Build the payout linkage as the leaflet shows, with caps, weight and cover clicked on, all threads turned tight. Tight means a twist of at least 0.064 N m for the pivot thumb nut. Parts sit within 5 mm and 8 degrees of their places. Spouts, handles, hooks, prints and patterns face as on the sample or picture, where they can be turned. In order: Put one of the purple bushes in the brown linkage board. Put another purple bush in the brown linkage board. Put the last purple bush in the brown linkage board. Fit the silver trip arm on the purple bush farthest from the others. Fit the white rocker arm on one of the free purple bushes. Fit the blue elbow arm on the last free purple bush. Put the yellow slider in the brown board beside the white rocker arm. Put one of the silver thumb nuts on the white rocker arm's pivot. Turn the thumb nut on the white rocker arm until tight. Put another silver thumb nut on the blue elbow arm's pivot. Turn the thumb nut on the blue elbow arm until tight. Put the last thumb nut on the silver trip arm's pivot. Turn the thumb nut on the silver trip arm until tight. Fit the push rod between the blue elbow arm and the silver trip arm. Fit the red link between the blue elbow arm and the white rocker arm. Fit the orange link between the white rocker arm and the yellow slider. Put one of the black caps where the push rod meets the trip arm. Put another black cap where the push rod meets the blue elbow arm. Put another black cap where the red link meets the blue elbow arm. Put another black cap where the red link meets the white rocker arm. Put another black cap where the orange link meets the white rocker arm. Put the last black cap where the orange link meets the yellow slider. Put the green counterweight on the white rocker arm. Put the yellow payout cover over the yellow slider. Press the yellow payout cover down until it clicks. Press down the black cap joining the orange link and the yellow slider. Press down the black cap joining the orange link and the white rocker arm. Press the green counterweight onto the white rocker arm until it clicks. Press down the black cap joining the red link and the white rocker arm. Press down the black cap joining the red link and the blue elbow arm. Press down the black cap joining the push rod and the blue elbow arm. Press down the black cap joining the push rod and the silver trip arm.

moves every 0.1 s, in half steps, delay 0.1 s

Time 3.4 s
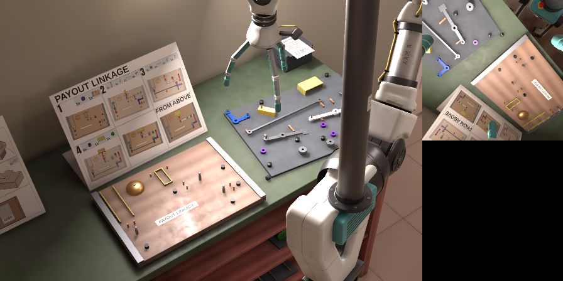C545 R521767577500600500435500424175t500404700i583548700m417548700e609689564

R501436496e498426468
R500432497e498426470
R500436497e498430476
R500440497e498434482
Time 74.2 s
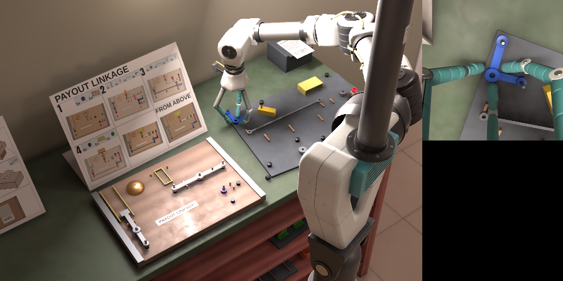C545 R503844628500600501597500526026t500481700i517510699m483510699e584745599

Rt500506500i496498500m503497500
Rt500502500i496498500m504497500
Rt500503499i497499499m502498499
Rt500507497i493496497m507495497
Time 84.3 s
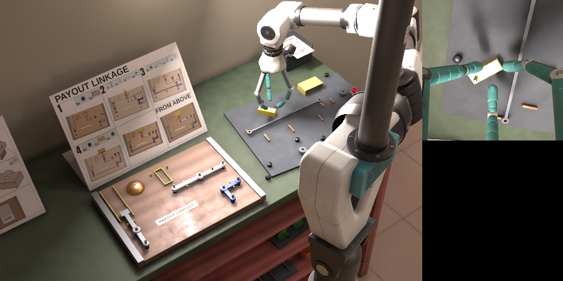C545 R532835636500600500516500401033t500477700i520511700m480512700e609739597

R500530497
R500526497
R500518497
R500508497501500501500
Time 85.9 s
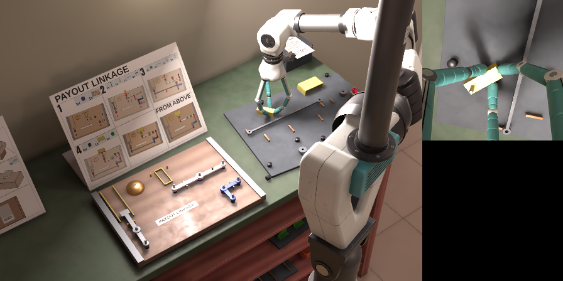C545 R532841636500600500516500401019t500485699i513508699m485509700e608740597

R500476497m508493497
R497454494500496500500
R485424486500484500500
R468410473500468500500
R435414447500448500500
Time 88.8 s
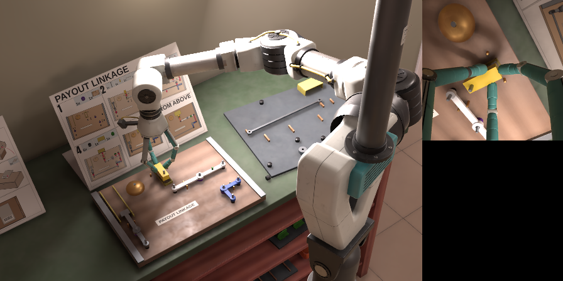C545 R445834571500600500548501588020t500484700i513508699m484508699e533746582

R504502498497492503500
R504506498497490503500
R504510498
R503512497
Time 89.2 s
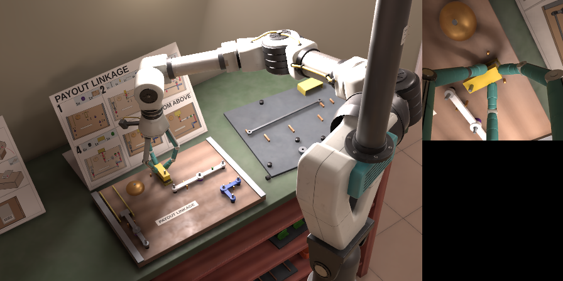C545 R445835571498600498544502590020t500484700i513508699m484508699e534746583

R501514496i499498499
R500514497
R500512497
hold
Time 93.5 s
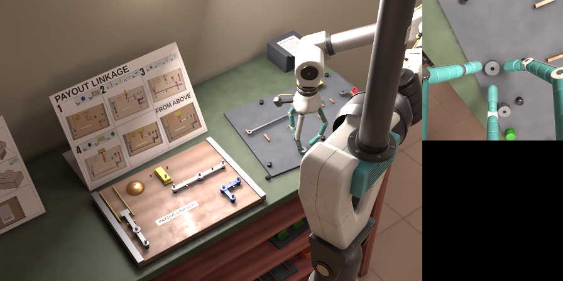C545 R552835590500600500543500590035t500476700i521512700m479512699e635729587

R500510497
R500522497
R500530497
R499530499
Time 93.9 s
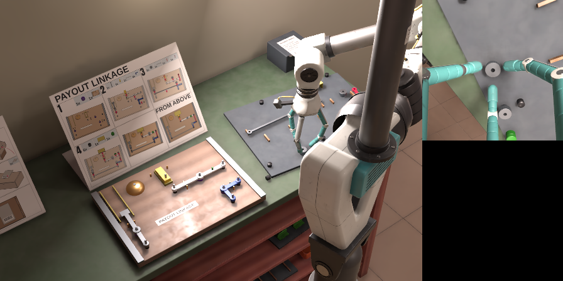C545 R552837590500600500543500590035t500476700i521512700m479512699e634729588

R499524499
R500518497
R500510497
R500504497
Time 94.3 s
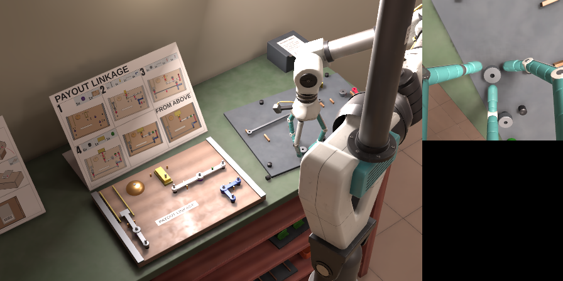C545 R552842590500600500543500590035t500476700i521512700m479512699e633731588

hold
Rt500503500i497499500m502499500
Rt500505500i495498500m504498500
Rt500505500i495497500m504498500
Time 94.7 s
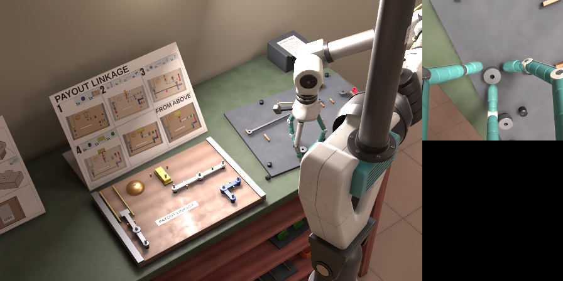C545 R552842590500600500543500590032t500478700i519511700m481511699e632731589

Rt500505500i496497500m504498500
Rt500505500i496497500m504498500
Rt500505500i495497500m504497500
Rt500503499i497498499m503498499
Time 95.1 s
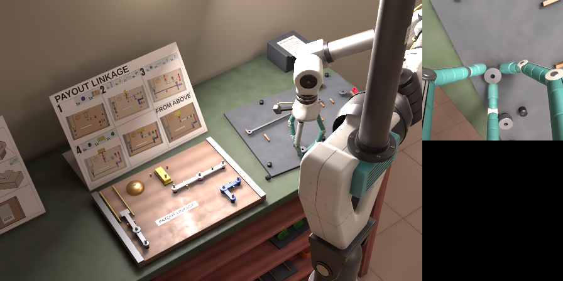C545 R552842590500600500543500590022t500484700i515508700m484509700e632731589

Rt500506498i492495497m508495497
Rt500510496i487492494m513492495
Rt500511496i486492494m514492495
hold
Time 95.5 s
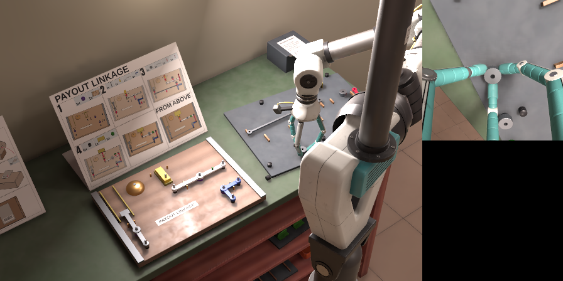C545 R552842591500600500543500590019t500485699i513508699m485509699e632731589

Rm514492495
Ri487491495
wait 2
R500478497
R498456496500498500500
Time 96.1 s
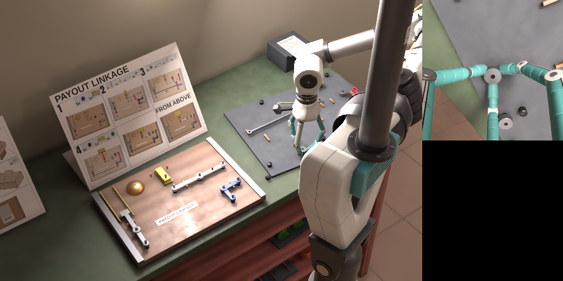C545 R552842590500600500543500590019t500485699i513508699m485509699e632731589

R486426492500484500500
R463410484500468500500
R424412472500450500500e455498524
R387426459500436500500e411510542
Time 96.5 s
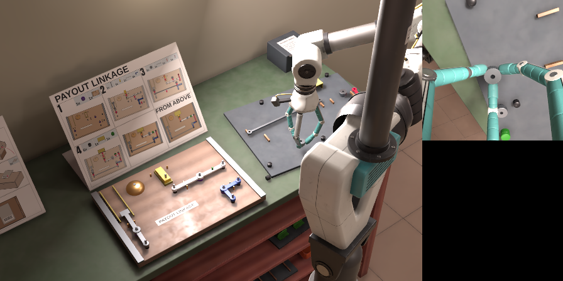C545 R549831589500600500534500594019t500485699i513508699m485509699e633729588

R357452450500424500500e370522553
R343472445501414499500e349530552
R338486441500406500500e336530543
R338492441500402500500e333524532
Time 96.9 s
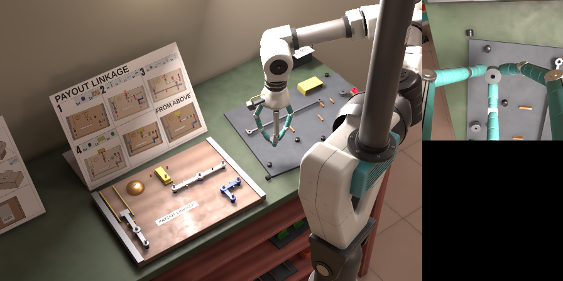C545 R530824583500600500498500600019t500485699i513508699m485509699e615732596

R338496441500400500500
R340498442501400501500
R346500442501400501500
R354504445500404503500
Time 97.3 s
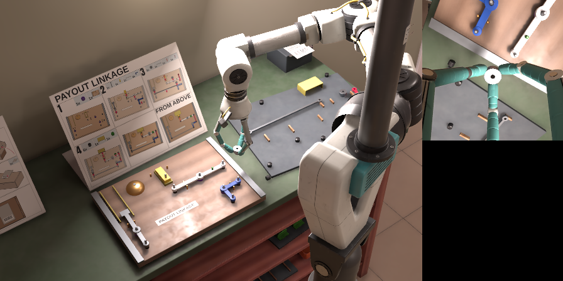C545 R503823574501600500445500583019t500485699i513508699m485509699e586736600

R374512453499412501500
R396524462499420501500
R430532475501432501500
R458536483501444501500
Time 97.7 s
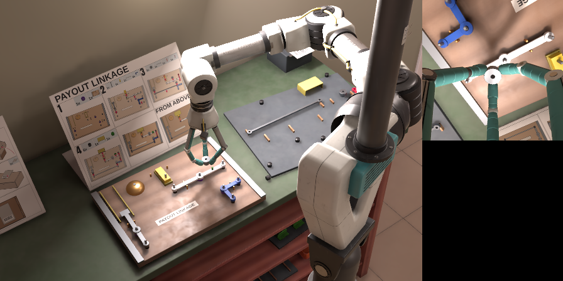C545 R479826566501600499408501540019t500485699i513508699m485509699e562739597

R481526491501464501500
hold
hold
R500498497501498501500
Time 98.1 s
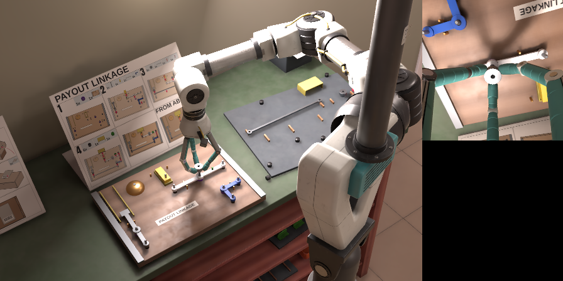C545 R475830565500600500402500520019t500485699i513508699m485509699e557741595

hold
hold
R503498497500500500500
R504500496i488490495m514491494
R504502496
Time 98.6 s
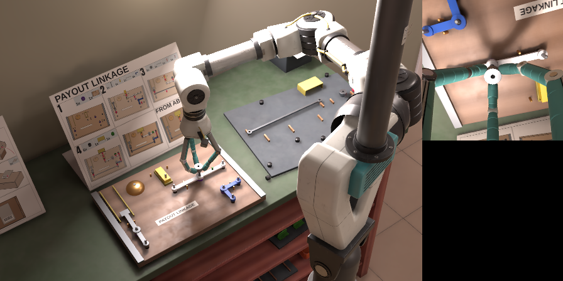C545 R475830565500600500402500520019t500485699i513508699m485509699e557741595

R503506494
R501510496
R500512497
R500514497i486492495m513492495
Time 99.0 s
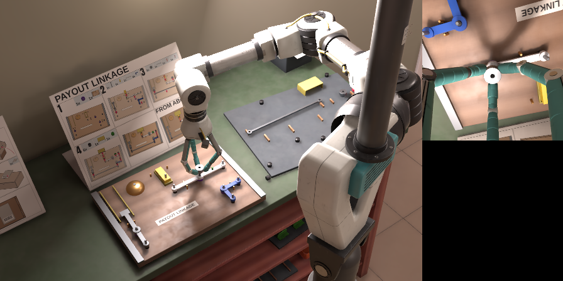C545 R476831564500600500402500520019t500484699i514507699m486508699e557742595

R500510497
hold
hold
hold
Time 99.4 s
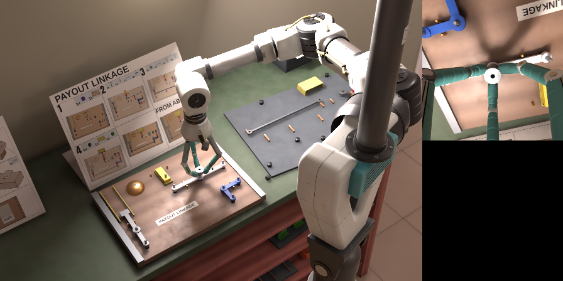C545 R475833564500600500402500520019t500484699i514507699m486509699e557743595

hold
hold
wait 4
R501496496500548500500
R500496494500598500500
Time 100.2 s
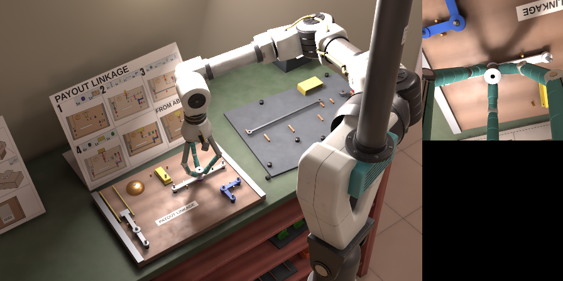C545 R475834564500600500402500520019t500485699i514508700m486509699e557743595

R498498496500638500500
R498496496500652500500
R498496496500656500500
R498496496500658500500
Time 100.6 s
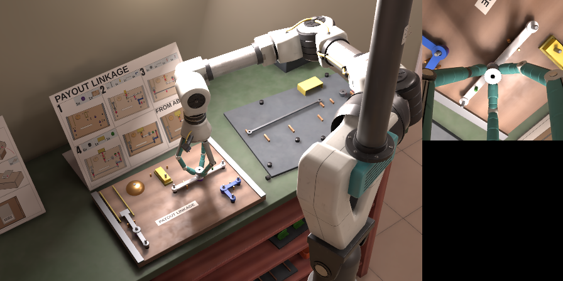C545 R475834564500600500441500581019t500485699i514508700m486509699e557745594

R497498497500656500500
R497496497500656500500
R497498497500656500500
R497496497500656500500
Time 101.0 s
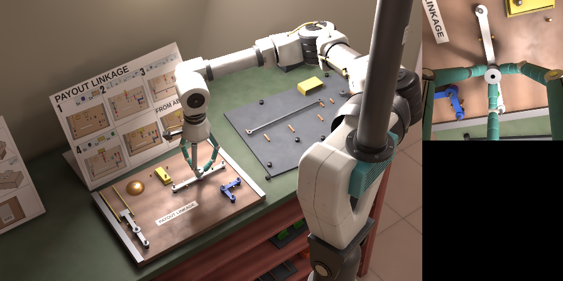C545 R475834564500600500525500597019t500485699i514508700m486509699e558748594

R497498497501656501500
R499496499501656499500
R499498499501656499500
R499498499500656500500
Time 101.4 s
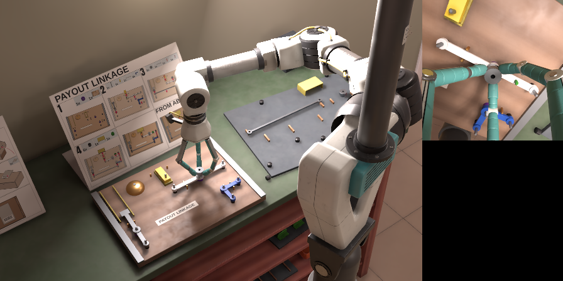C545 R475834564500600500591500542019t500485699i514508700m486509699e559751593

R500498500501656501500
R500498500501656501500
R500496500501656499500
R500498500501656499500
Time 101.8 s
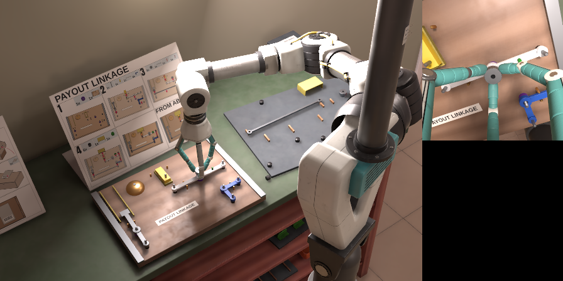C545 R475834565500600500594500467019t500485699i514508700m486509699e560755592

R501498499500656500500e505518494
R501498499500656500500t500509498i486490494m513490495
R503498497500656500500
R503498497500656500500
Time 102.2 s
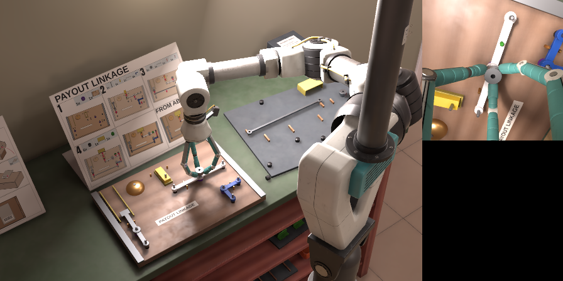C545 R475834565500600500523500403019t500485699i514508700m486509699e560758591

R503498497501656499500
R503498497501648499500
R503498497500608500500
R503498497500560500500
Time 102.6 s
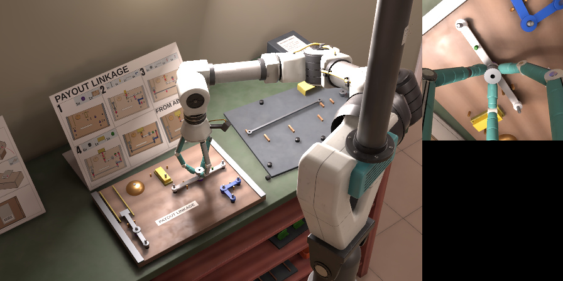C545 R475834565500600500441500419019t500485700i514507699m485508699e561763589

hold
hold
hold
hold
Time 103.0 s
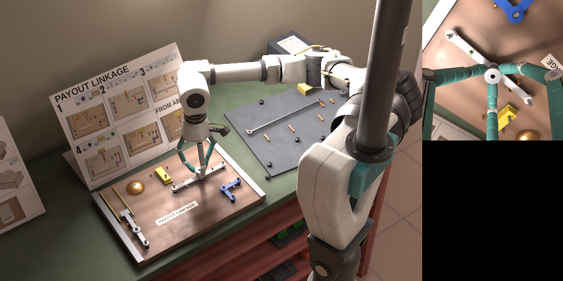C545 R475834565500600500428500430019t500485700i514508699m485508699e561764588

Rt500505498i493496497m507496497
Rt500499500i500500501m501500500
Ri501500500m499500500
Rt500498500i501500500m499500500
R500498497t500498500i502500499m499500500
Rt500497500i502501500m498501500
Ri502501500m498501500
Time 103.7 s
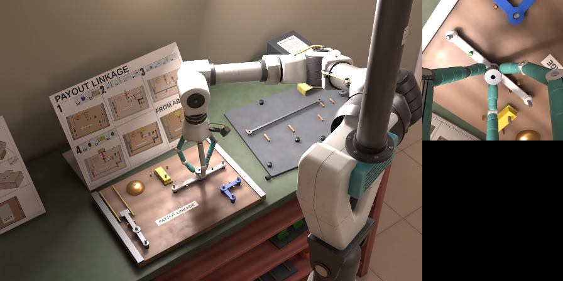C545 R476834565500600500429500430024t500483699i515509700m483510700e562764588

Rt500498500i502501500
R498496496500474500500m500499500
R497498497500426500500m501499500
R497498497500382500500
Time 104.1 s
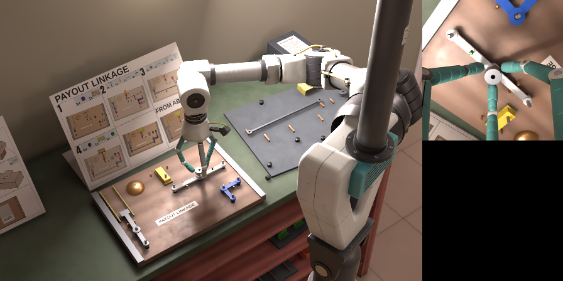C545 R476834564500600500433500425029t500479700i518510700m481510700e561764588

R497498497500356500500
R500496497500348500500
R500498497500344500500
R500498497501344501500
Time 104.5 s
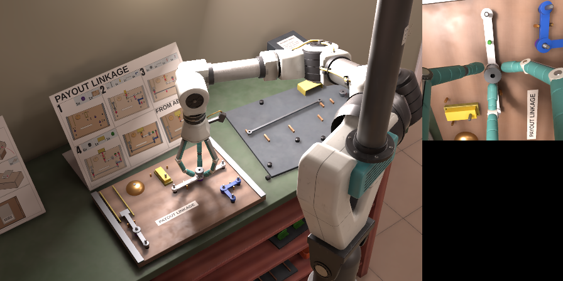C545 R475834565500600500506500400028t500479700i518510700m482510700e560760590

R501498496500344500500
R500496497500344500500
R503498497500344500500
R500498497500344500500
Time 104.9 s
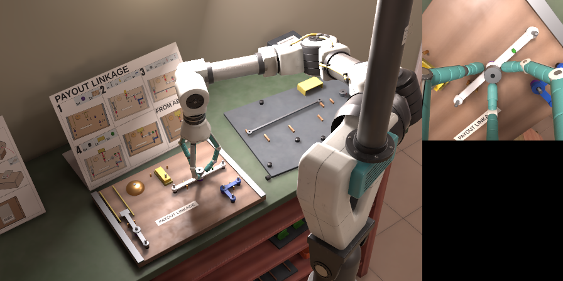C545 R475834564501600500574500433028t500479700i518510700m482510700e559756591

R500498497499344501500
R500496497500344500500
R500498497500344500500
R500498497500344500500
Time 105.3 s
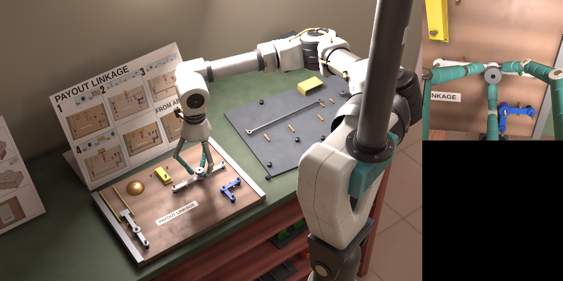C545 R475834565500600500597500526028t500479700i518510700m482510700e559752592

R500498497500344500500
R500498497499344501500
R500498497500344500500
R501496496500344500500
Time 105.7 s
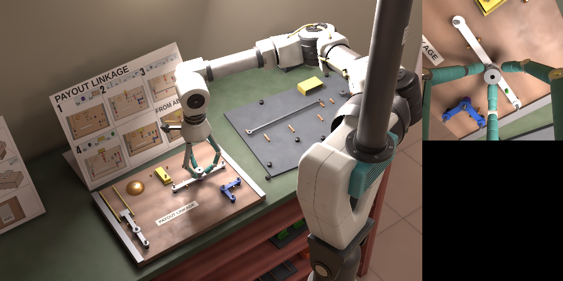C545 R475834565500600500541500591028t500479700i518510700m482510700e558749593

R501498496500344500500
R500496497500344500500
R501498499500344500500
R500498497500344500500
